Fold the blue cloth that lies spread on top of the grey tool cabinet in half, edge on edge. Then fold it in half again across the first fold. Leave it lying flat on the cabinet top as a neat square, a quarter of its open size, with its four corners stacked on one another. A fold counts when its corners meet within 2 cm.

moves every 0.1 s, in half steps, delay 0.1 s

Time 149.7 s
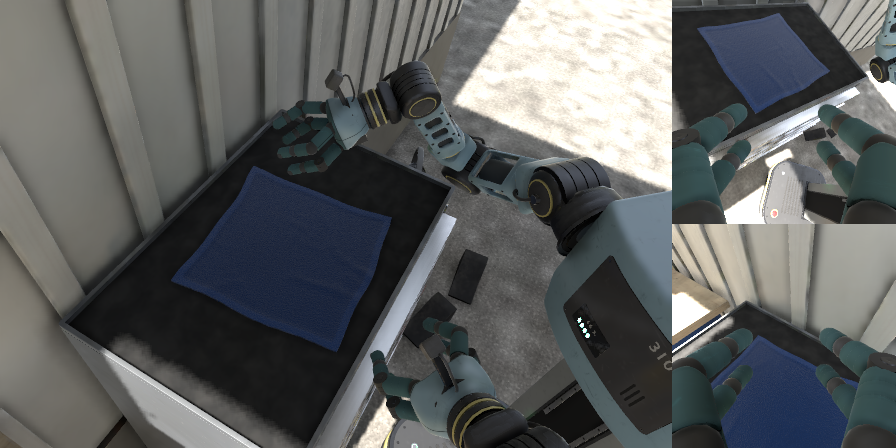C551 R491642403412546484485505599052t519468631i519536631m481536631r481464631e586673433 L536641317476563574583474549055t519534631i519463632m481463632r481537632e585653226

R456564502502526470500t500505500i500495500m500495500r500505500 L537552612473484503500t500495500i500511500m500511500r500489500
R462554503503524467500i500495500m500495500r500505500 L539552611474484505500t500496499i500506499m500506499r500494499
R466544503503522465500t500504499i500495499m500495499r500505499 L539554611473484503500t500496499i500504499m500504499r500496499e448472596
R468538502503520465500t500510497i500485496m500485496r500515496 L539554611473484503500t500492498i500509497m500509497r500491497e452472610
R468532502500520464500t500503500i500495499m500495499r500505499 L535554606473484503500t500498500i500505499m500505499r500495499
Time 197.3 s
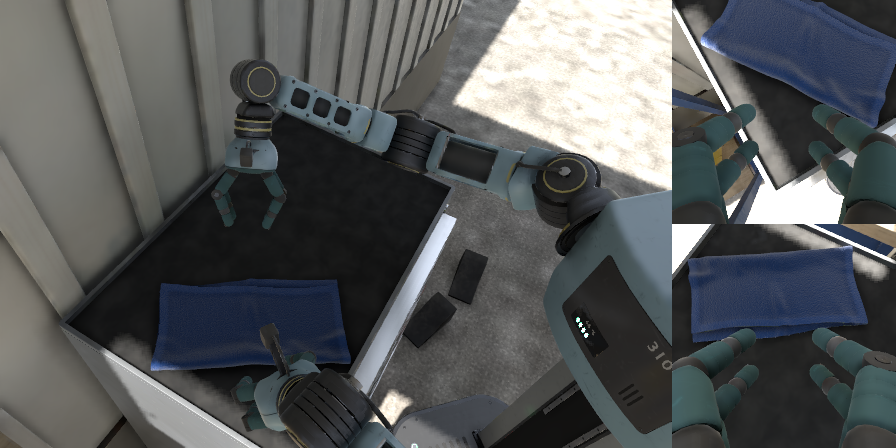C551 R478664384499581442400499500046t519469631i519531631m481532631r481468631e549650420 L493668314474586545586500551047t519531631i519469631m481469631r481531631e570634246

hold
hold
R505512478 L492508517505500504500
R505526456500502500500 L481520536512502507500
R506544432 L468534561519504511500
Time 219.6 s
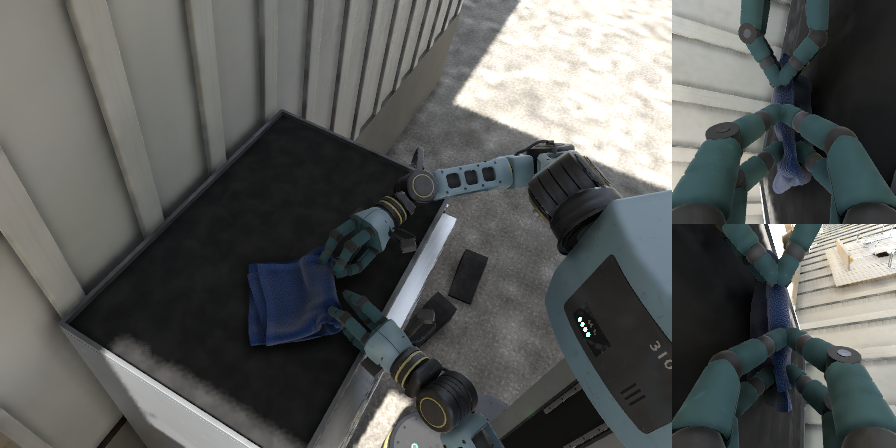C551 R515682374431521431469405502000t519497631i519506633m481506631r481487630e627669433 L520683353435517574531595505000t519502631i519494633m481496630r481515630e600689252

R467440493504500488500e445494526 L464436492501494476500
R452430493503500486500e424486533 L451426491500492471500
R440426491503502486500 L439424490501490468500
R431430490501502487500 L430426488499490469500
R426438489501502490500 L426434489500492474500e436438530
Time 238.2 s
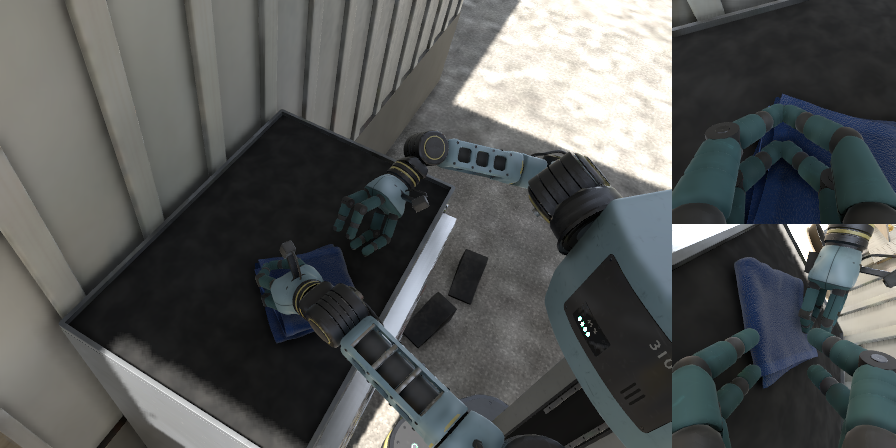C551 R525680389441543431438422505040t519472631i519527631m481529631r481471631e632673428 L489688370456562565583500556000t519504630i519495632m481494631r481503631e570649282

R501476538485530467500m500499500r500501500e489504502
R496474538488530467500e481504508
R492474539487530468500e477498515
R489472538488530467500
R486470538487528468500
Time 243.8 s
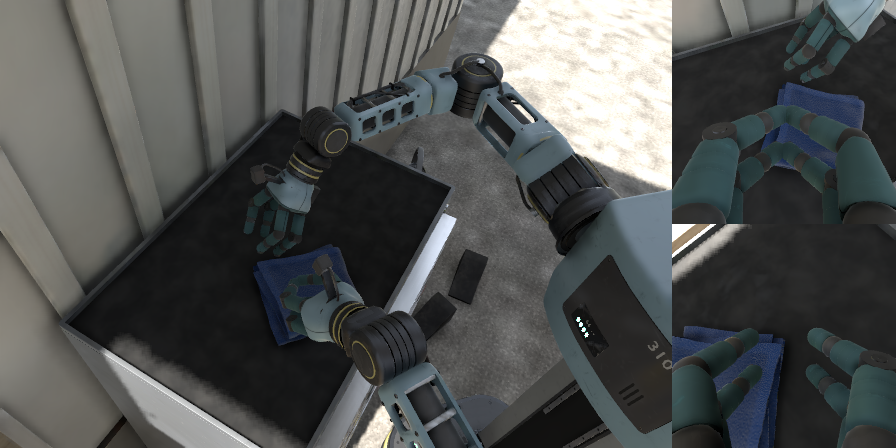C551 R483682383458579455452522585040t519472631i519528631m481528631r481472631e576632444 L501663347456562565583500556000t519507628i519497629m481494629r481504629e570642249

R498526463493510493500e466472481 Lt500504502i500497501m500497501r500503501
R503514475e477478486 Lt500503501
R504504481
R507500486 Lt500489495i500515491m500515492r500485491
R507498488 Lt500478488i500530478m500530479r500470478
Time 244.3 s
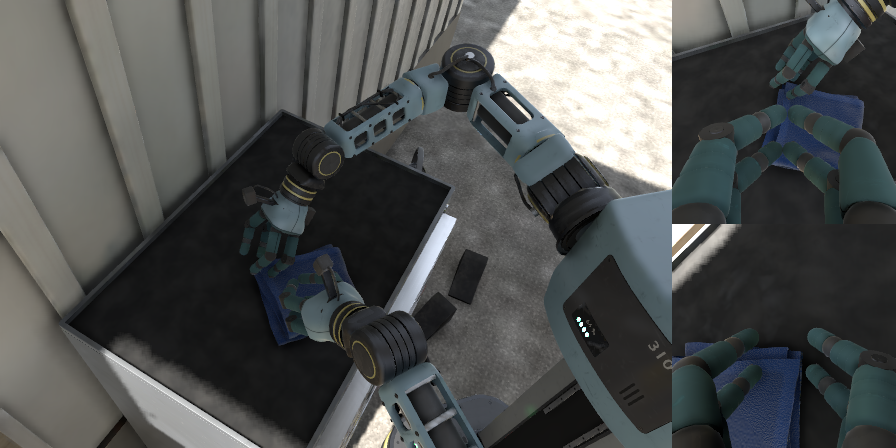C551 R482686377459579455457527586040t519472631i519528631m481528631r481472631e569627441 L501663347456562565583500556000t519510629i519495629m481491629r481507629e570641249

R507498488 Lt500475484i500534470m500535471r500466470
R506498487500500500500 Lt500482489i500527479m500527480r500473479
R506498487 Lt500488493i500519486m500519487r500481487
R506498487 Lt500495497i500510493m500511493r500490493
Lt500501500i500501499m500501499r500499499
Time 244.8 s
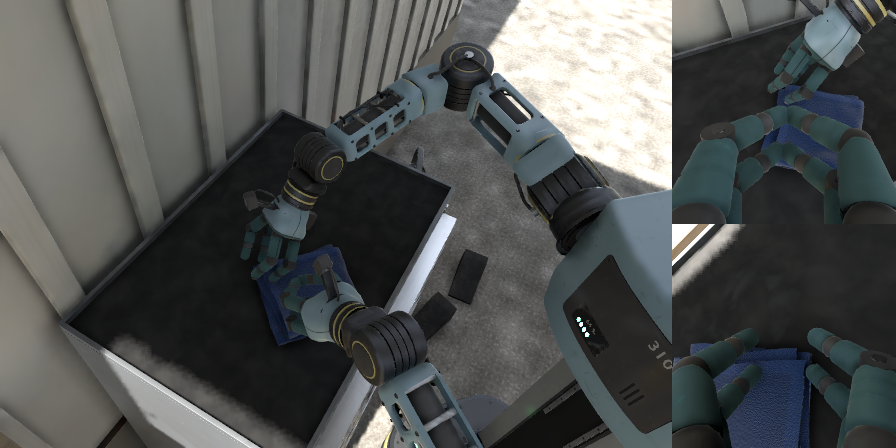C551 R483686375459579454457527586040t519472631i519528631m481528631r481472631e569626440 L501663347456562565583500556000t519508628i519497627m481494628r481504627e570641249

Lt500505502i500495502m500495502r500505502
hold
Lm500497501
Lt500489495i500514492m500515492r500485492
Lt500478487i500530478m500531479r500470478
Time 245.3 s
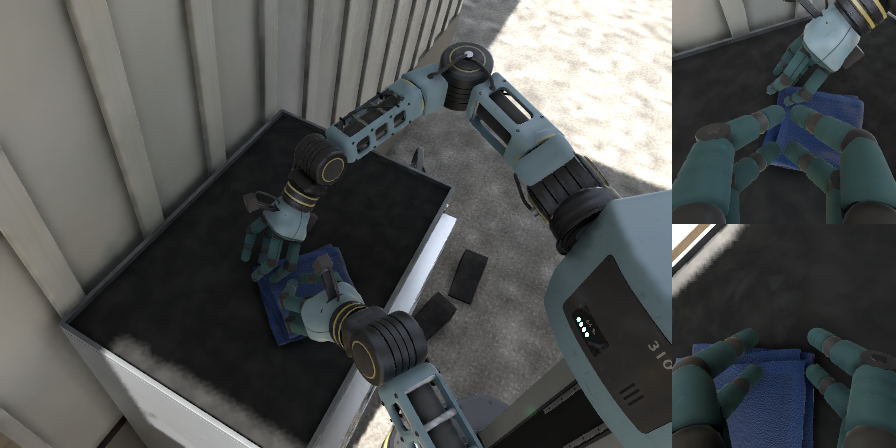C551 R483686374459579454457527586040t519472631i519528631m481528631r481472631e568626440 L501663347456562565583500556000t519510629i519496628m481492628r481506628e570641249

Lt500475483i500534471m500534472r500466471
Lt500483490i500525481m500526481r500474481
Lt500490495i500517489m500517489r500483489
Lt500496498i500508495m500509495r500491495
Lt500502501i500499500m500499500r500501500
Lt500505502i500494502m500495502r500505502
Li500495502m500495502r500505502
Lt500499500i500501500m500501500r500499500
Lt500485493i500520489m500519489r500481489
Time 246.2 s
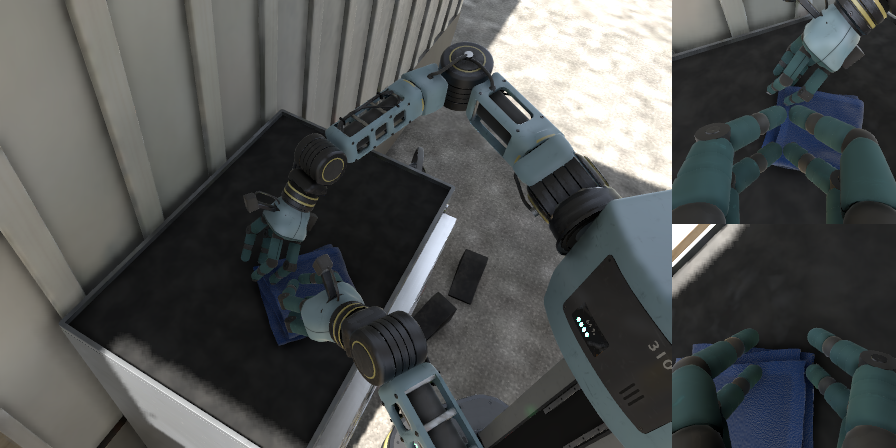C551 R483686374459579454457527586040t519472631i519528631m481528631r481472631e568626440 L501663347456562565583500556003t519512629i519493628m481490628r481508628e570641249

Lt500475485i500533475m500533475r500467475
Lt500478486i500530475m500531476r500470475
Lt500485492i500522484m500523485r500478484
Lt500491495i500514491m500514491r500486491
Lt500497499i500505497m500505497r500495497
Lt500504502i500496502m500496502r500504502
Lt500505503i500494503m500494503r500506503
Lt500504501i500495502
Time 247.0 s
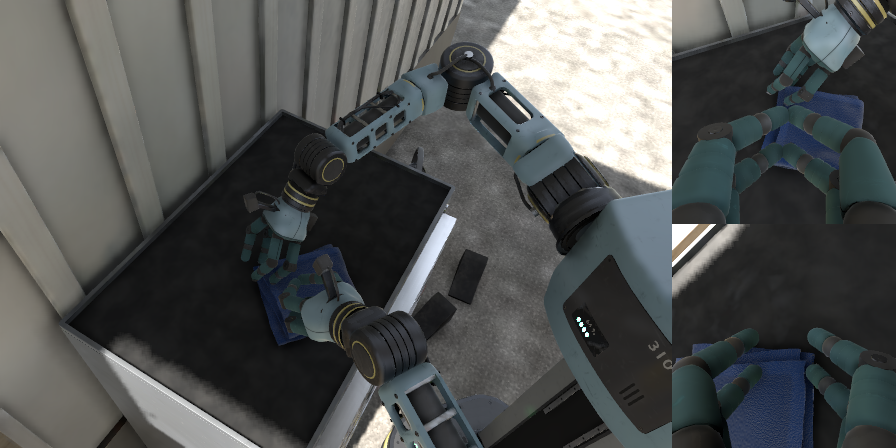C551 R483686374459579454457527586040t519472631i519528631m481528631r481472631e568626440 L501663347456562565583500556000t519511629i519495628m481491628r481507628e570641249

Lt500496498i500505498m500505498r500495498
Lt500482491i500523486m500524486r500476486
Lt500474484i500535472m500536472r500464472
Lt500479488i500529477m500530478r500471477
Lt500486492i500521485m500522486r500479485
Lt500492496i500513492m500513492r500487492
Lt500498500i500504498m500504498r500496498
Lt500505502i500494502m500495502r500506502
Li500494502m500495502
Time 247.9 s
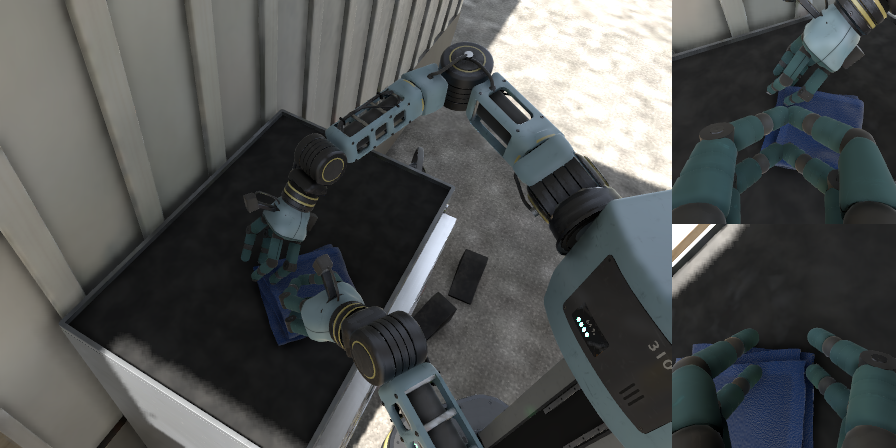C551 R483686374459579454457527586040t519472631i519528631m481528631r481472631e568626440 L501663347456562565583500556000t519509628i519497627m481493627r481505627e570641249

hold
Lt500492497i500511495m500511495r500489495
Lt500480490i500527482m500528483r500472482
Lt500474483i500535471m500536472r500465471
Lt500481488i500526479m500527480r500473479
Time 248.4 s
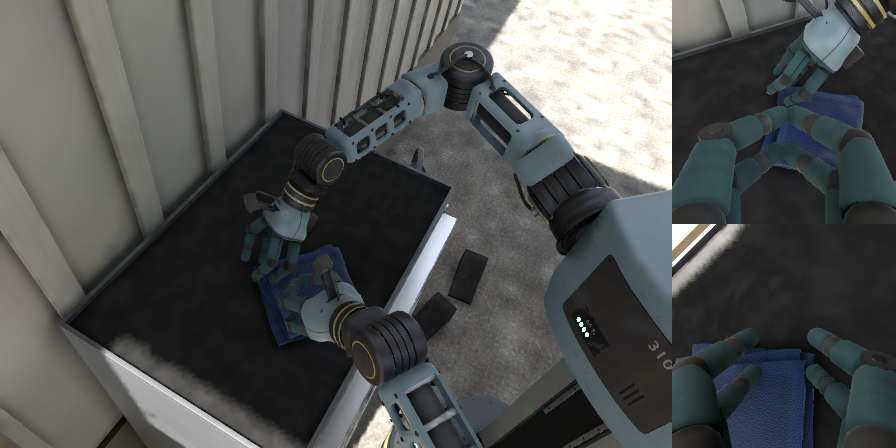C551 R483686374459579454457527586040t519472631i519528631m481528631r481472631e568626440 L501663347456562565583500556000t519508628i519498627m481494627r481504627e570641249

Lt500488493i500518487m500519487r500481487
Lt500494497i500510494m500511494r500489494
Lt500500501i500501499m500501499r500498499
Lt500504502i500494503m500495502r500505502
Lt500504502m500495502
hold
Lt500491496i500513494m500513494r500487494
Lt500479488i500529480m500529481r500471481
Lt500475483i500534471m500535472r500466472
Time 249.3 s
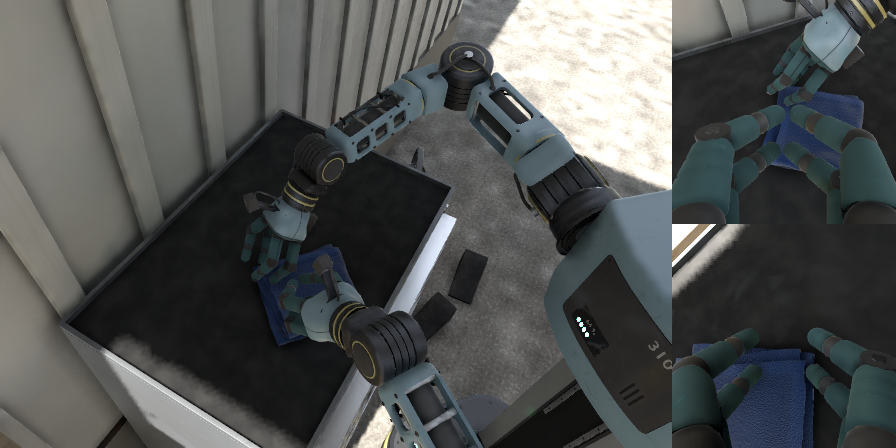C551 R483686374459579454457527586040t519472631i519528631m481528631r481472631e568626440 L501663347456562565583500556000t519510629i519495628m481492628r481506628e570641249

Lt500482489i500526479m500527480r500474479
Lt500488493i500518487m500519487r500482487
Lt500494497i500509494m500511494r500490494
Lt500501500i500500499m500501499r500499499
Lt500505503i500493503m500494503r500506503
Lm500495502r500505502
Li500496502
Lt500488494i500516491m500516491r500484491
Lt500477486i500531477m500532478r500469477
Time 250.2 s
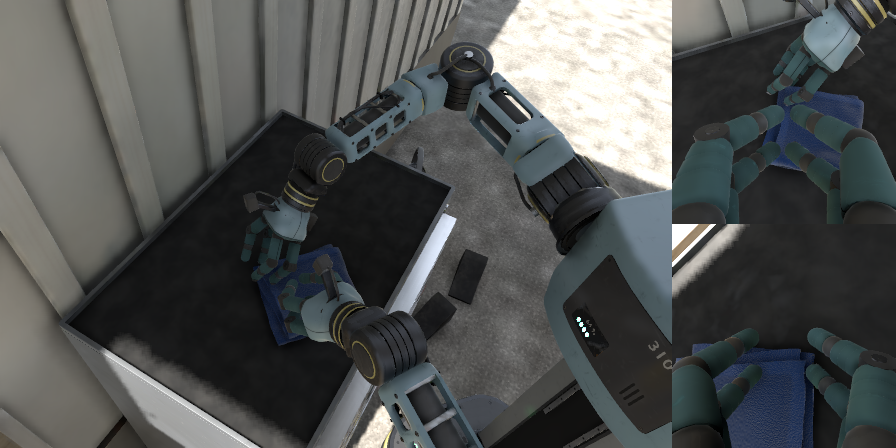C551 R483686374459579454457527586040t519472631i519528631m481528631r481472631e568626440 L501663347456562565583500556004t519513630i519493629m481489629r481509629e570641249

Lt500475483i500533472m500534473r500467472
Lt500482489i500525480m500526481r500474480
Lt500489494i500517488m500518488r500482488
Lt500495498i500509495m500510495r500490495
Lt500501501i500499500m500501500r500499500
Lt500505503i500493504m500494503r500506503
Lt500505502i500493503
Lt500498499i500502499m500501499r500499499
Lt500484492i500521487m500520487r500480487
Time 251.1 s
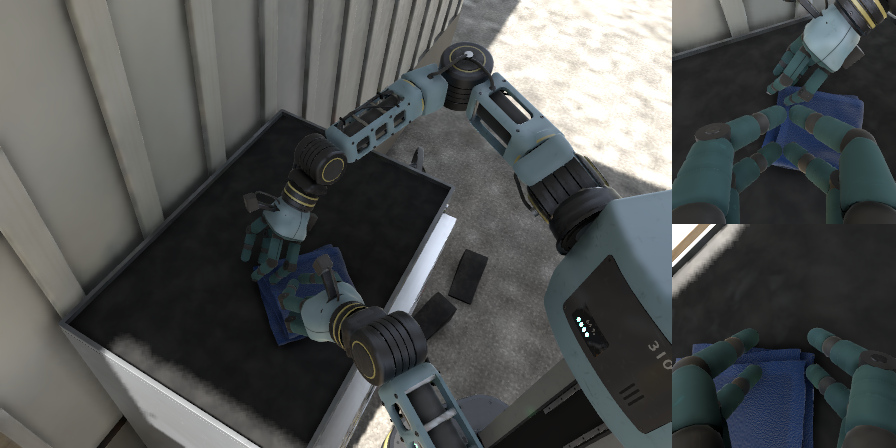C551 R483686374459579454457527586040t519472631i519528631m481528631r481472631e568626440 L501663347456562565583500556004t519513630i519492628m481489629r481509629e570641249

Lt500474484i500534473m500534474r500466473
Lt500479486i500530476r500470476
Lt500485491i500521485m500522485r500478485
Lt500491496i500513492m500514492r500487492
Lt500498499i500505498m500505498r500495498
Lt500504502i500495502m500496502r500505502
Lt500505502i500493503m500494503r500506503
hold
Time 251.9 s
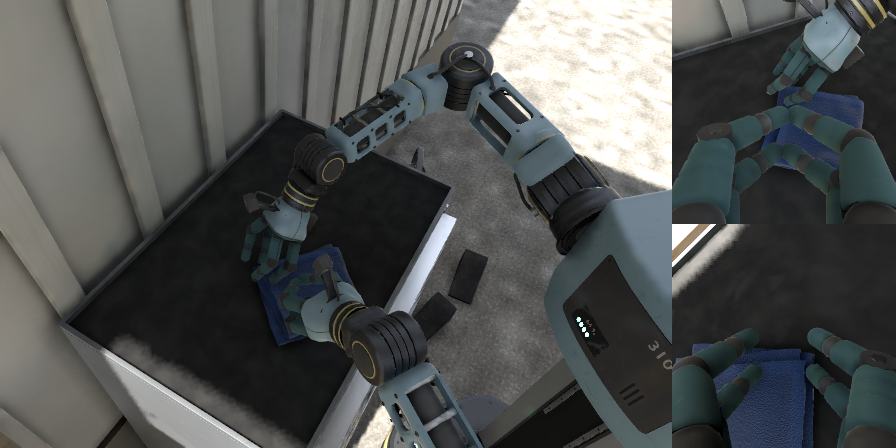C551 R483686374459579454457527586040t519472631i519528631m481528631r481472631e568626440 L501663347456562565583500556001t519512629i519495627m481491628r481508628e570641249

Lt500491496i500511494m500512494r500488494
Lt500479489i500528481m500529481r500471481
Lt500474484i500535472m500535472r500465472
Lt500481488i500527479m500528479r500472478
R505498497 L505498497t500489493i500517487m500519486r500481486
R504498495 L507496496t500512502i500489502m500492501r500509501
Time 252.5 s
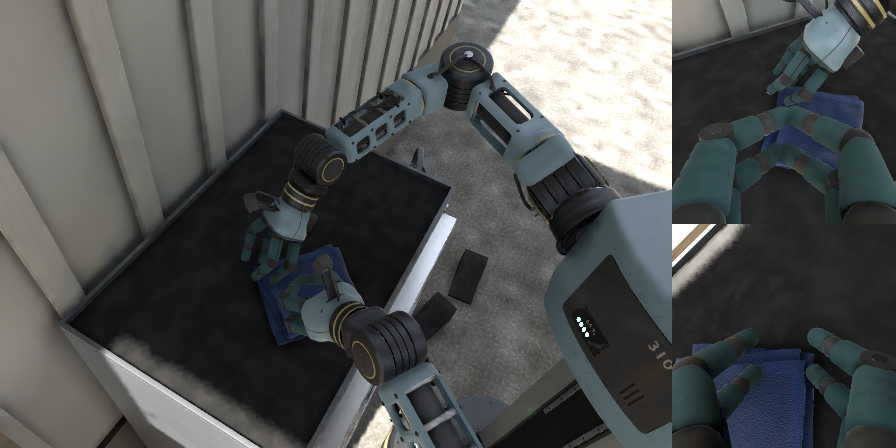C551 R483686374459579454457527586040t519472631i519528631m481528631r481472631e568626440 L501663347456562565583500556000t519508628i519499625m481494626r481504626e570641249

L509496492t500535504i500460506m500464505r500539505
R503498498 L510494489t500538504i500453506m500457505r500545505
R501496513 L512492485i500464503m500467503r500535503
R500490529 L515490483t500510499i500483499m500485499r500516499
R504474550504496502500 L517490482t500501499i500495499m500496499r500504499
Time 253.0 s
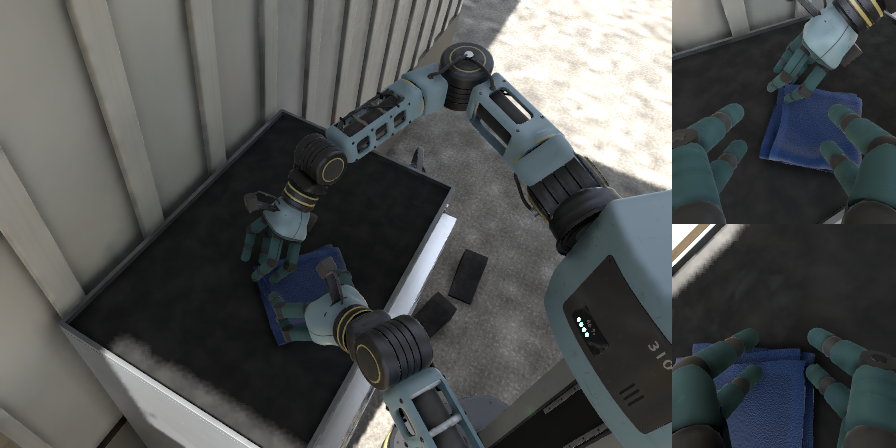C551 R483686375459579454457527586040t519472631i519528631m481528631r481472631e569626441 L503662345456562565583500556076t519547632i519455631m481454632r481546632e570641247

R514456565512492507500t500497500i500503500m500502500r500498500 L517490482i500500499e506508484
R532434572518486512500t500486500i500515500m500514500r500486500 L517490482t500498500i500501500m500501500r500499500
R550418573524482515500t500483500i500517500m500517500r500483500 L519490481i500502500m500502500r500498500
R562414562525482517500i500514500 L518490484
R565420553524484515500 L516490485t500499500
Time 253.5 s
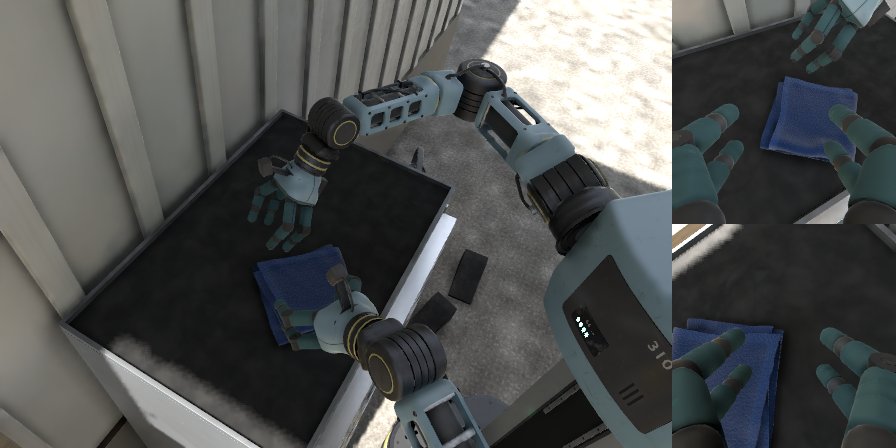C551 R488675389456580459449516584067t519458631i519541631m481541631r481459631e579636445 L506660342456562565583500556074t519545631i519455631m481454631r481546631e572642243

R560434542520486513500 L510492486t500499500m500501500r500499500
R551446534517490511500 L508496490t500499500i500501500m500501500r500499500
R536464522512492507500 Lt500499500
R521480510 L505498497t500499500i500501500m500502500r500498500
L503498498i500501500
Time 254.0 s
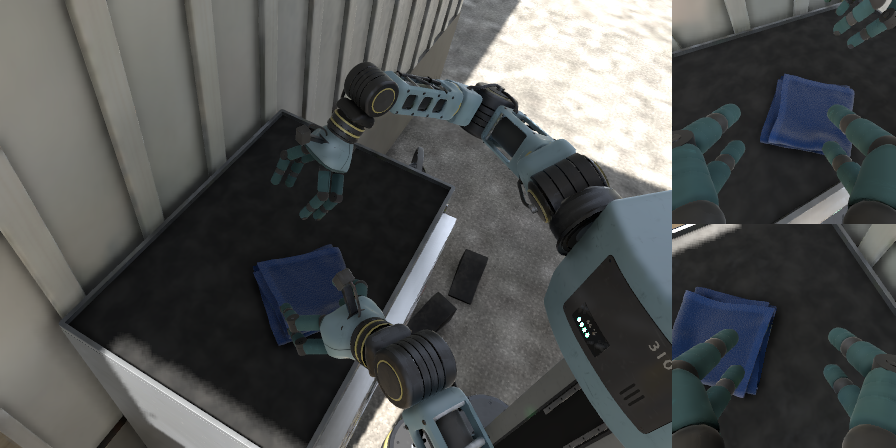C551 R498663397452581465441500581075t519454631i519545631m481545631r481455631e588649446 L507659340456562565583500556072t519544631i519456631m481456631r481544631e573642241

R504496500502500499500 Lr500499500
hold
hold
R506508491500484500500t500496500i500505500m500505500r500495500e501492502
R508518487501470502500
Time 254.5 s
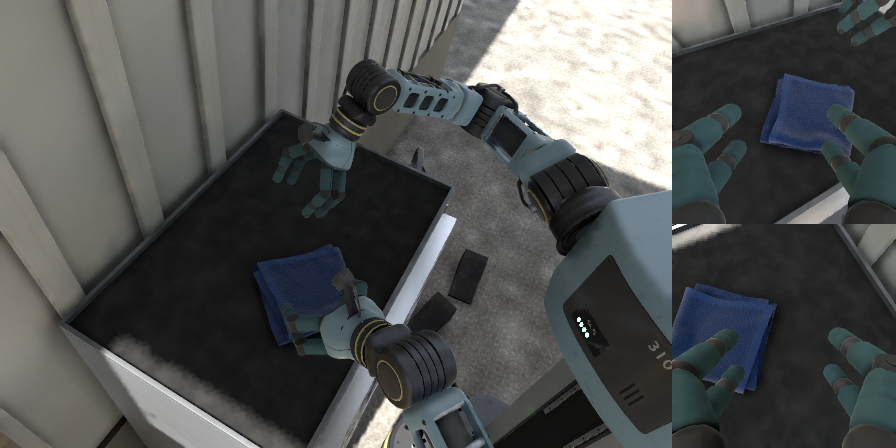C551 R498663397453581465441500581075t519454631i519545631m481545631r481455631e588648446 L507659340456562565583500556071t519544631i519456631m481457631r481543631e573642241

R511526483501458502500
R511526483502454503500
R512526482502452503500
R511526481502452503500
R511526481501454502500
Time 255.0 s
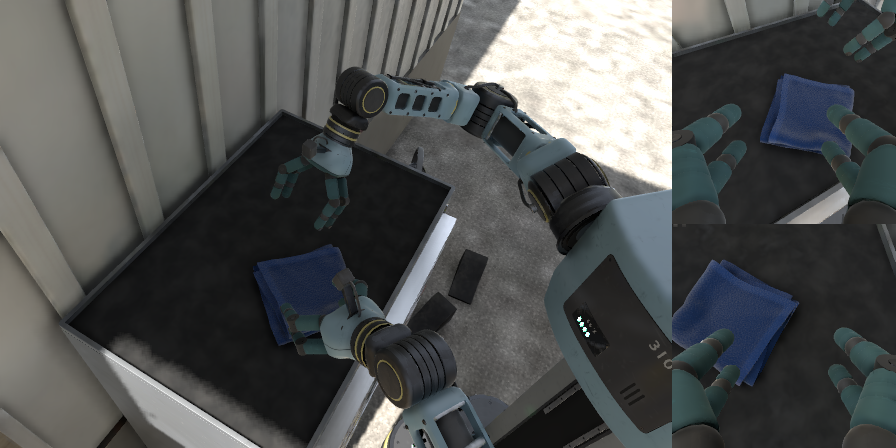C551 R500668394464581453419498559083t519451631i519550631m481550631r481450631e588648446 L507659340456562565583500556071t519544631i519456631m481457631r481543631e573642241

R510526482501454502500
R510526482501454502500
R510526482502454503500
R510526482502454503500
R508526483502454503500
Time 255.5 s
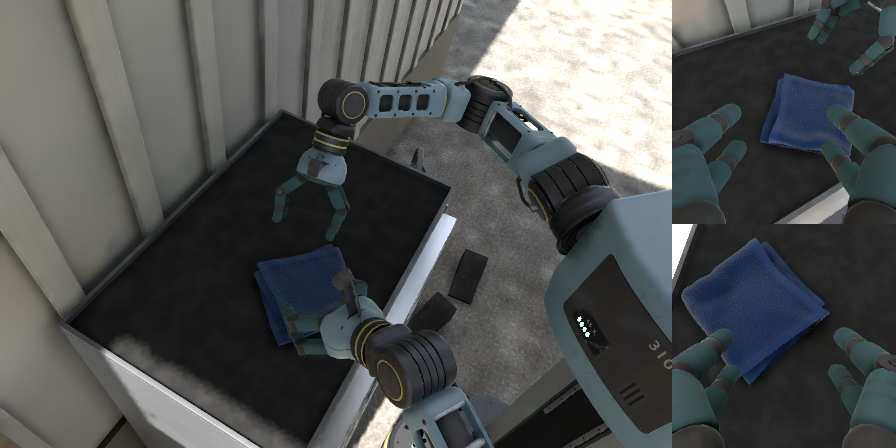C551 R503675389482581444403496525083t519451631i519550631m481550631r481450631e583643446 L507659340456562565583500556071t519544631i519456631m481457631r481543631e573642241

R507524481501454502500
R505524482501454502500
R505524482501454502500
R506524484502454503500
R506524484502454503500e449440476
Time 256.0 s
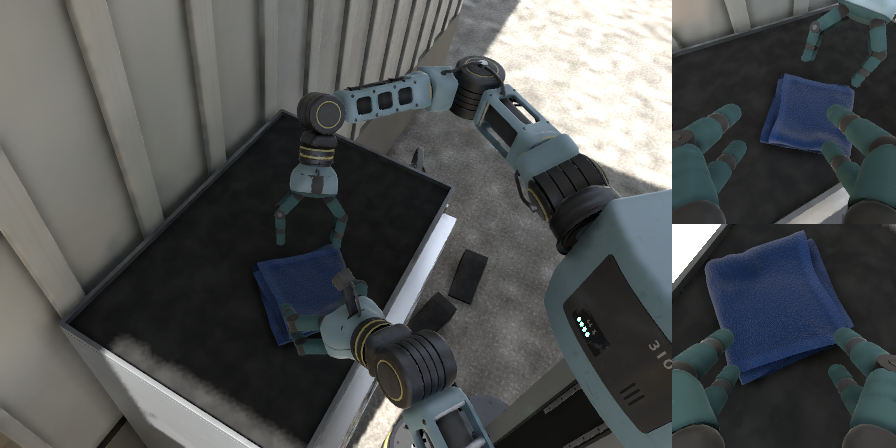C551 R504681386501581442401494490083t519451631i519550631m481550631r481450631e575631444 L507659340456562565583500556071t519544631i519456631m481457631r481543631e573642241

R507524486502454503500
R507524486501454502500
R506522487501454502500
R504522488502452503500
R502520489502456503500
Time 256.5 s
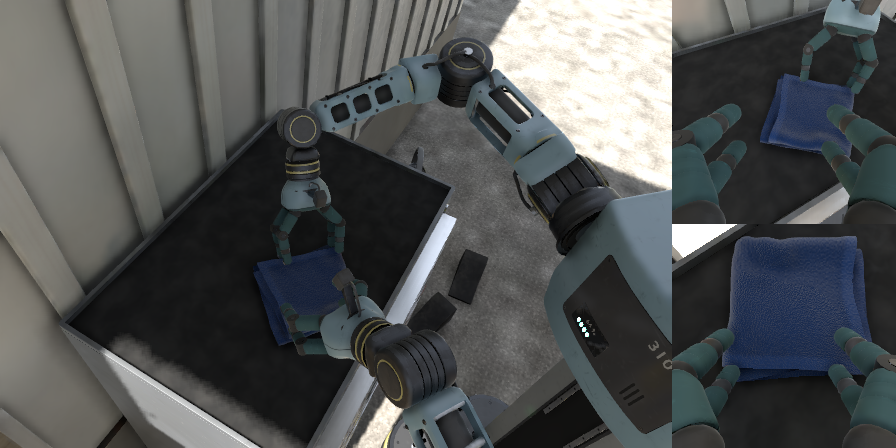C551 R505685384518582446408494461083t519451631i519550631m481550631r481450631e567623439 L507659340456562565583500556071t519544631i519456631m481457631r481543631e573642241

R502518492501468502500
R504514495
R504510500
R504504500
hold
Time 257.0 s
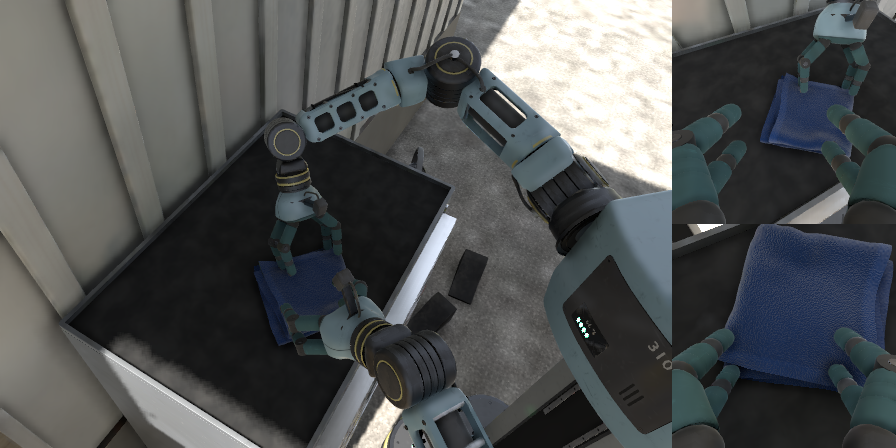C551 R505689383526583450417493445083t519451631i519550631m481550631r481450631e560620433 L507659340456562565583500556071t519544631i519456631m481457631r481543631e573642241

hold
R502500499
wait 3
R503500498499500503500m500499500
R503500498498500504500t500498500i500502500m500502500r500498500
Rr500497499
R501500497t500496500i500504500m500505500r500495499
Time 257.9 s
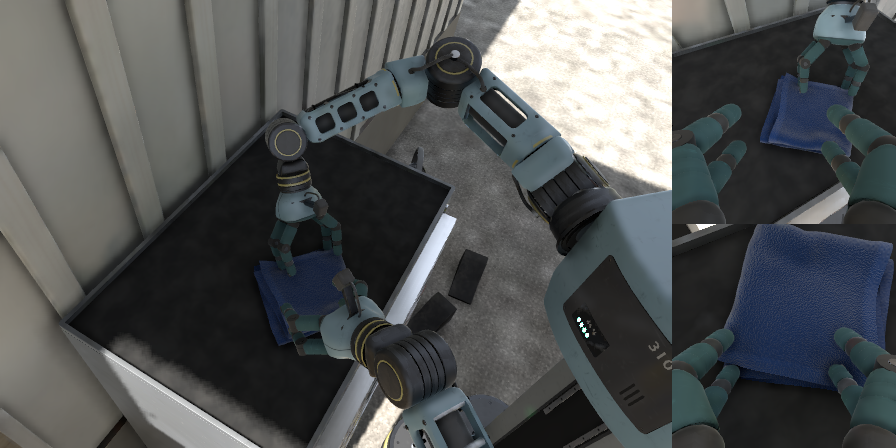C551 R505689383525583449417492445085t519450631i519551631m481550631r481450631e561620434 L507659340456562565583500556071t519544631i519456631m481457631r481543631e573642241

R498500497i500503500
R497500495502500499500t500496500i500504500m500507500r500493500
R497500495r500493500
Rm500505500r500494500
R501498497
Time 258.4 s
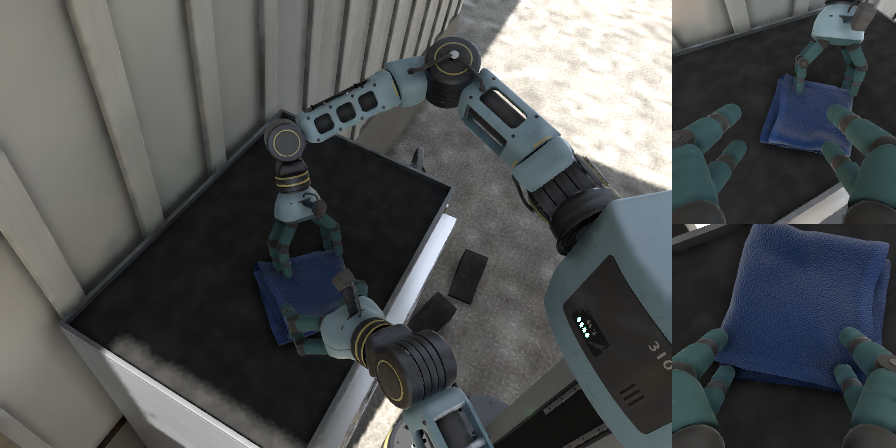C551 R504689382525583450417492445094t519445631i519555631m481556631r481444631e559620433 L507659340456562565583500556071t519544631i519456631m481457631r481543631e573642241

hold
Rm500502499
hold
Rr500499500
Rm500501499
R501500497t500498500i500502499m500503499r500497499
R500500496502500499500i500502500
R500502496501500497500t500496500i500504500m500505500r500495500
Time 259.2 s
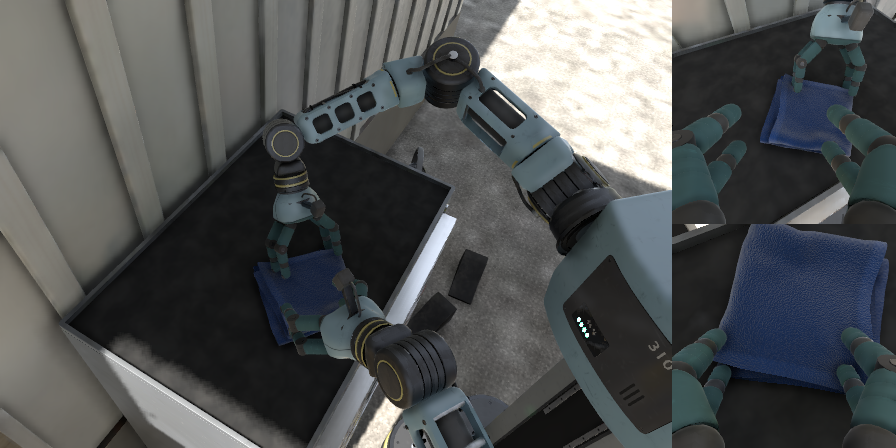C551 R503689382525583450417492445097t519443631i519556631m481558631r481441631e559619433 L507659340456562565583500556071t519544631i519456631m481457631r481543631e573642241

R500500496m500505500r500496500
R498500497t500496500i500504500m500506500r500495500
R497500495m500505499
R497500495502500499500t500497500i500503500m500506499r500495499
hold
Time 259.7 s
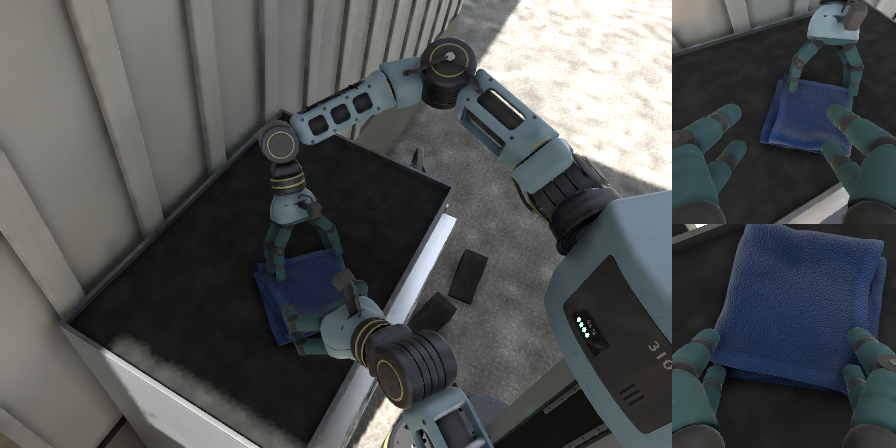C551 R502690381526583450417493445108t519438631i519562631m481563631r481436631e557619431 L507659340456562565583500556071t519544631i519456631m481457631r481543631e573642241

R500498496
R501494497m500502500
R502486499m500501500r500499500
R503478498r500501500
R503472501m500499500r500502501
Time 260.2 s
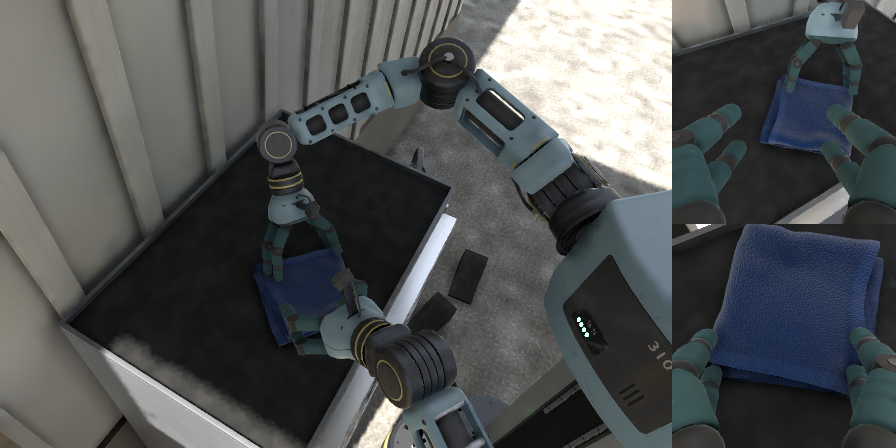C551 R502688381527583451417494445111t519436631i519563631m481567631r481433630e557618430 L507659340456562565583500556071t519544631i519456631m481457631r481543631e573642241

R500466504m500498500r500503500
R502470506m500497500r500502500
R500480504
hold
hold
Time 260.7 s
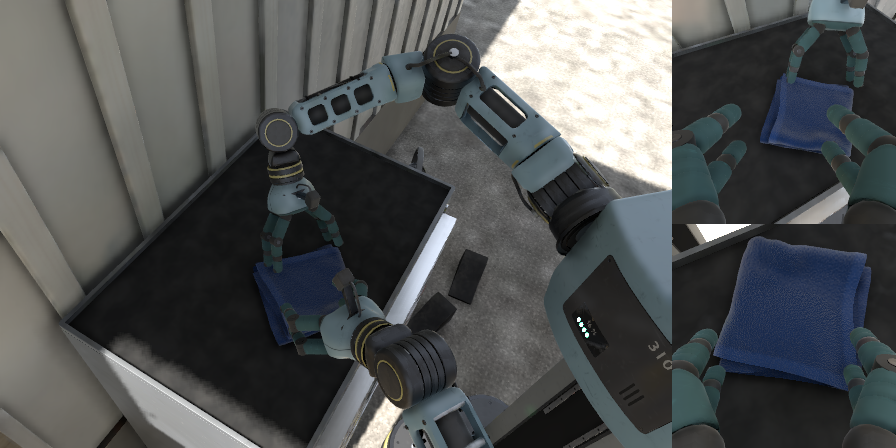C551 R502683382527583451417494445111t519436631i519563631m481564631r481436631e558617431 L507659340456562565583500556071t519544631i519456631m481457631r481543631e573642241

hold
R496496517502500499500
R488498534504500495500
R481506548505500492500
R478516547506500491500
R485524529508500490500
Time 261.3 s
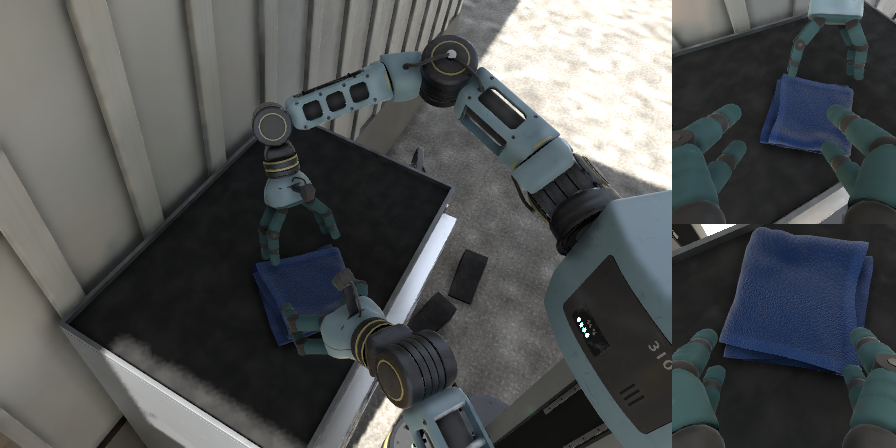C551 R500683387529583452417497445111t519436631i519563631m481564631r481436631e556617429 L507659340456562565583500556071t519544631i519456631m481457631r481543631e573642241

R494526506506498491500
R502518489506500494500
R505508482
R508500483
R508498483
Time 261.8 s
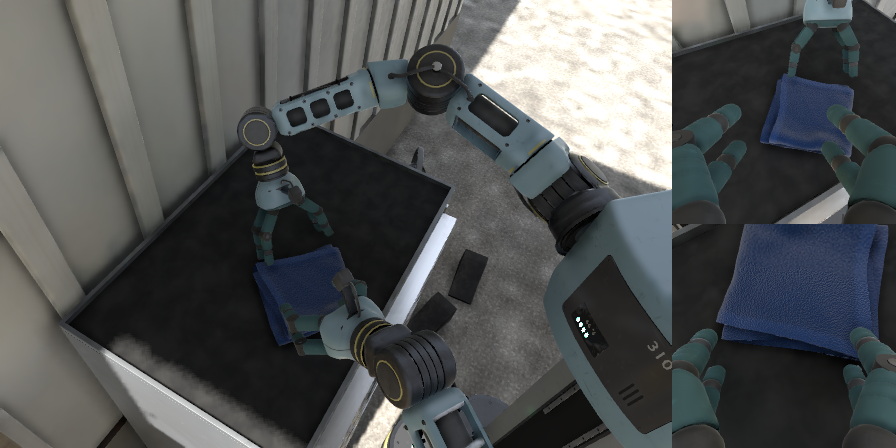C551 R497688389534583455417504445111t519436631i519563631m481564631r481436631e552618425 L507659340456562565583500556071t519544631i519456631m481457631r481543631e573642241

R507498486
R507498486
R507498486
R506496487
R506496487
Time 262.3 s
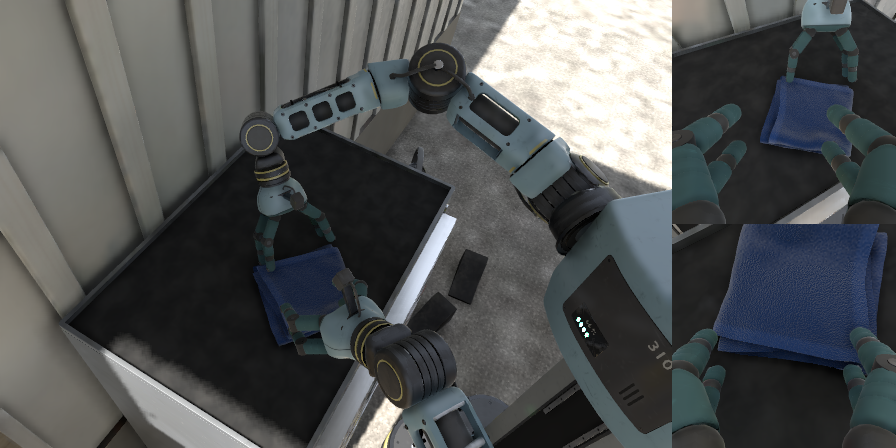C551 R498688386533583455417504445111t519436631i519563631m481564631r481436631e552618425 L507659340456562565583500556071t519544631i519456631m481457631r481543631e573642241

R505496490
hold
R504498495
hold
R503498498
hold
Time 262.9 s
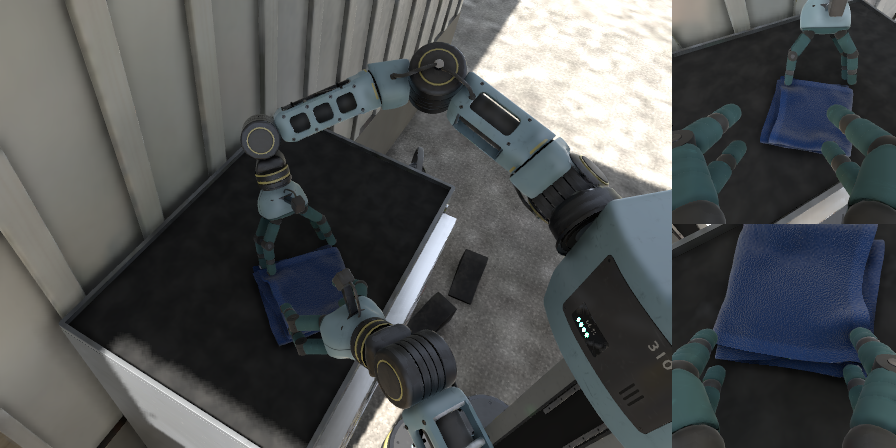C551 R499688384533583455417504445111t519436631i519563631m481564631r481436631e552618425 L507659340456562565583500556071t519544631i519456631m481457631r481543631e573642241

hold
R505498497512498507500
R506498494526496514500
R506498491536496519500
R506498491539496520500
R506498491539498520500
R507500493538498518500
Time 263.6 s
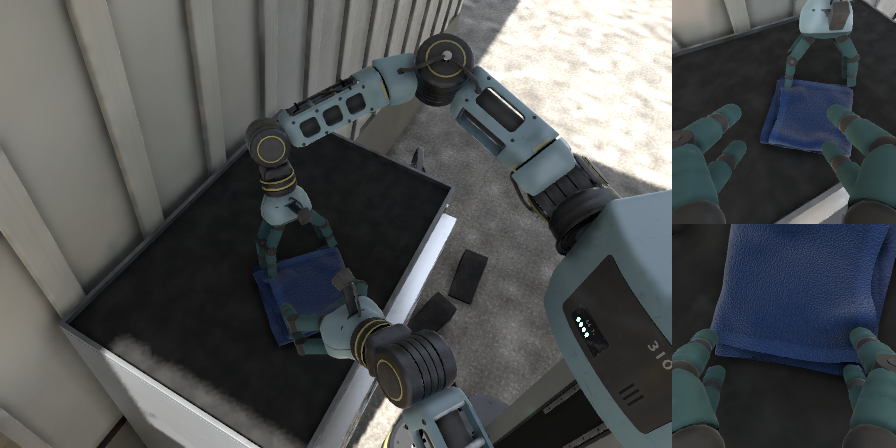C551 R499688384526592471417506444111t519436631i519563631m481564631r481436631e553613425 L507659340456562565583500556071t519544631i519456631m481457631r481543631e573642241

R506500494534498516500
R506500494528498513500
R505498497520498509500
R505500497514498507500
hold
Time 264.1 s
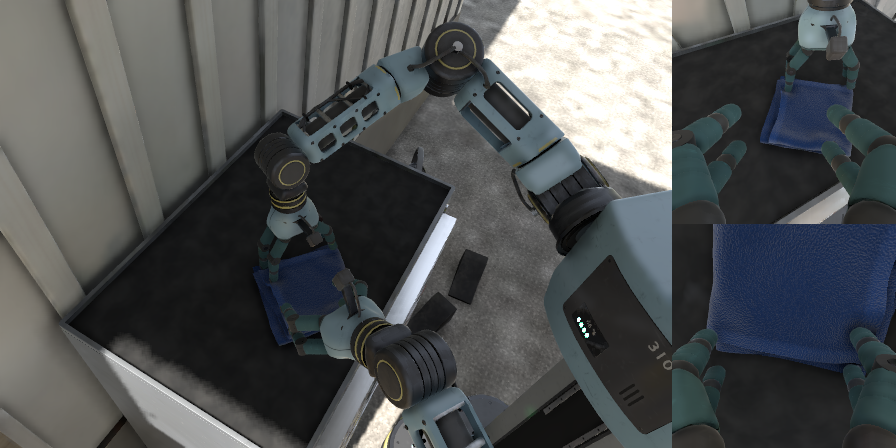C551 R499688383516599493417509445111t519436631i519563631m481564631r481436631e554607422 L507659340456562565583500556071t519544631i519456631m481457631r481543631e573642241

hold
hold
R502492499
R502486499
R500468500
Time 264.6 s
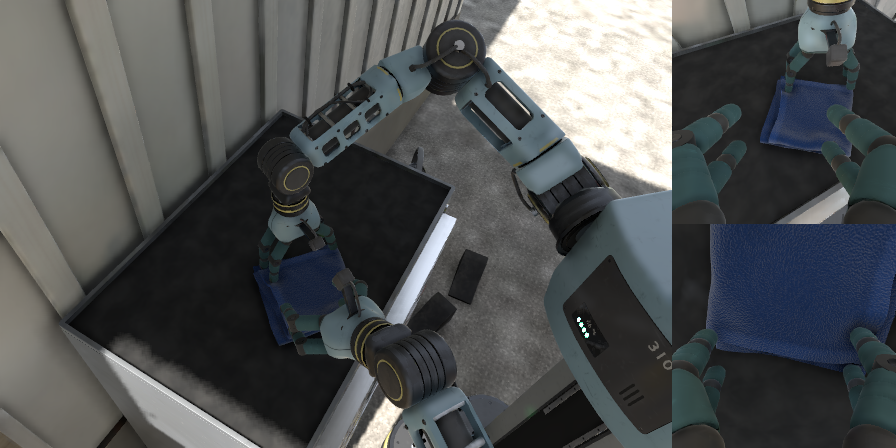C551 R499688383514599497417510445111t519436631i519563631m481564631r481436631e554605421 L507659340456562565583500556071t519544631i519456631m481457631r481543631e573642241

R498454504498502501500
R493442507490512499500
R490442514482524498500
R485444517475534497500
R479448523472536497500
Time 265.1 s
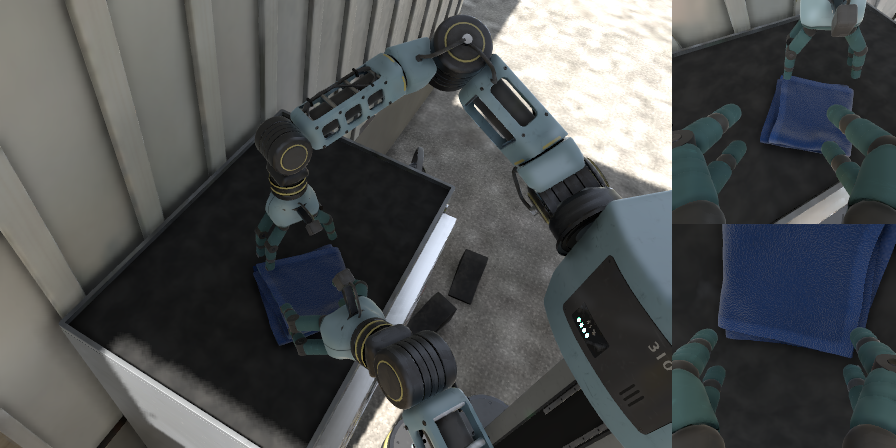C551 R498680384514599491414507449111t519436631i519563631m481564631r481436631e556605424 L507659339456562565583500556071t519544631i519456631m481457631r481543631e573642241

R477452527470538498500
R476454530470538498500
R476458532471538500500
R477460534471538500500
R476466537471538500500
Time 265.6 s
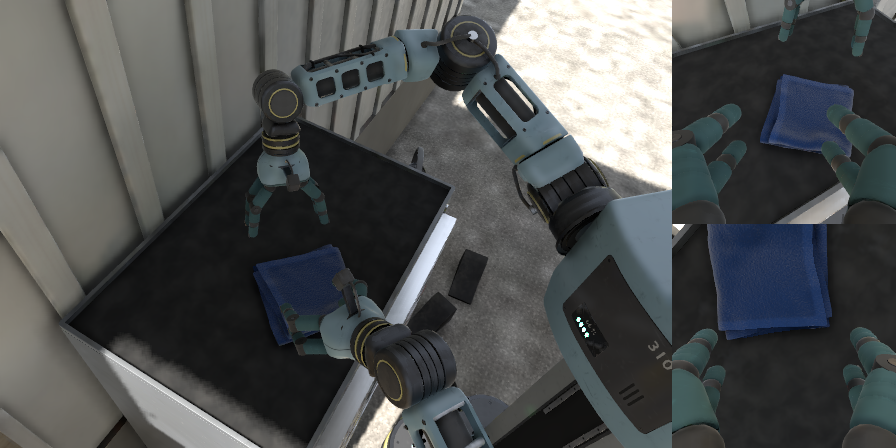C551 R493669390510594467404501474111t519436631i519563631m481564631r481436631e561608430 L507659340456562565583500556071t519544631i519456631m481457631r481543631e573642241

R477468539470536498500
R480474542472536497500
R484478541473534499500
R492486529483526499500
R498492516490514499500
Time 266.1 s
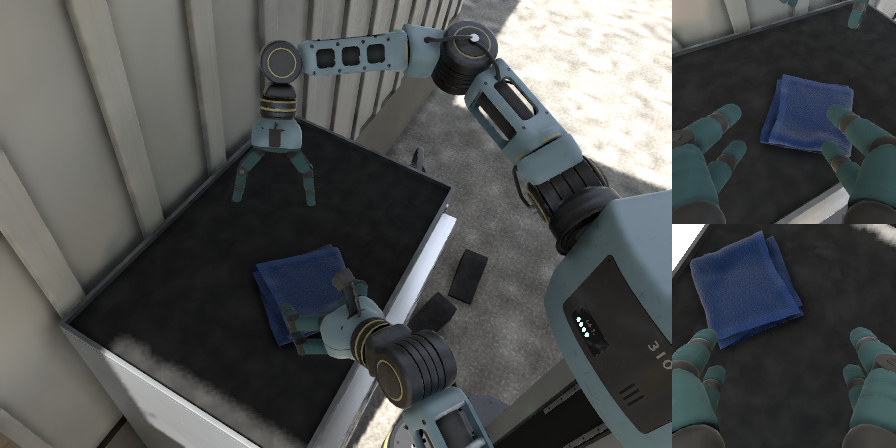C551 R487663398500584446400500500111t519436631i519563631m481564631r481436631e564613434 L507659340456562565583500556071t519544631i519456631m481457631r481543631e573642241

R502496503497504499500
R503498498
hold
hold
hold
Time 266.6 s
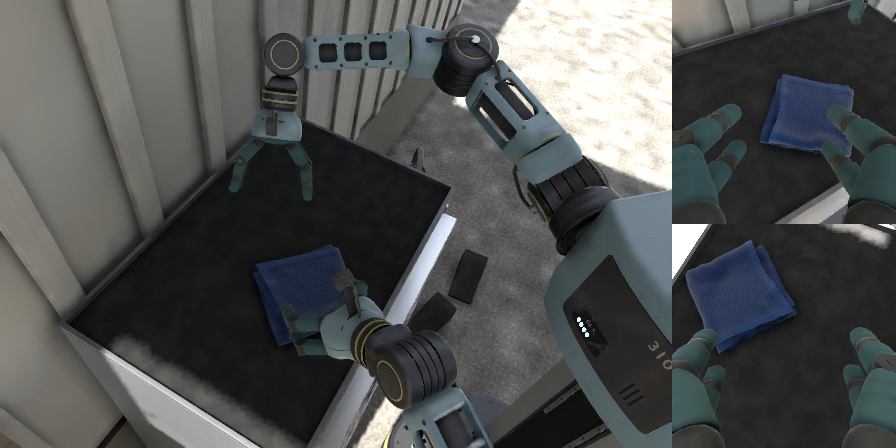C551 R486662400497582443400500506111t519436631i519563631m481564631r481436631e565615436 L507659339456562565583500556071t519544631i519456631m481457631r481543631e573642241

hold
hold
hold
hold
hold
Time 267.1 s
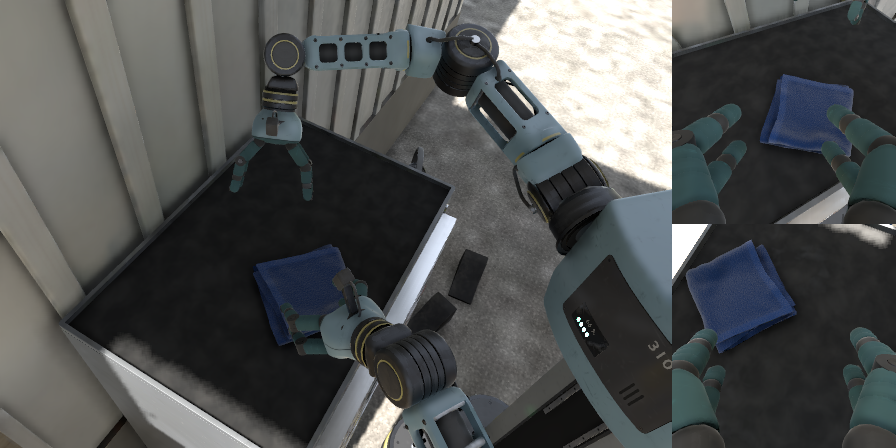C551 R486662400497582443400500506111t519436631i519563631m481564631r481436631e565615436 L507659340456562565583500556071t519544631i519456631m481457631r481543631e573642241

hold
hold
hold
hold
hold
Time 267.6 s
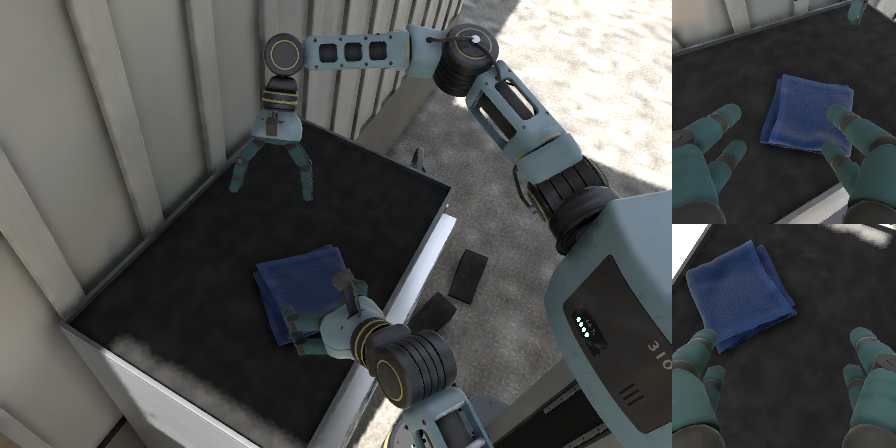C551 R486662400497582443400500506111t519436631i519563631m481564631r481436631e565615436 L507659340456562565583500556071t519544631i519456631m481457631r481543631e573642241

done
